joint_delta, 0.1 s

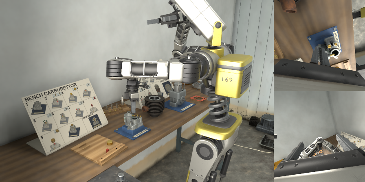R joints 82 11 -31 128 -113 71 44, 294 82 1421, 27 96 -7, 95 -27 -15, 110. L joints 91 33 -111 102 -93 70 -59, 425 121 929, 0 0 -100, -78 63 0, 8. Torso joints 484. Base. Camera -371 1106 1482, 58 -75 -33, -79 -61 -2

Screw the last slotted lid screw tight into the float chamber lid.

R498501499502499499500500 L504499494498503496548510 T501 B500500500
